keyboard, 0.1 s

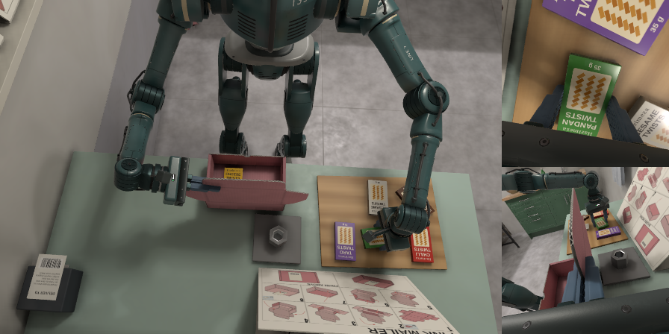R -85 842 292, 95 31 -3, -4 4 -100, 2. L 383 1042 207, 0 100 -1, -11 1 99, 56. Base. Camera 1063, 0 93 38, 100 0 0

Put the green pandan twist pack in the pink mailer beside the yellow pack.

R> x2 L> a2 r14 k1 x10
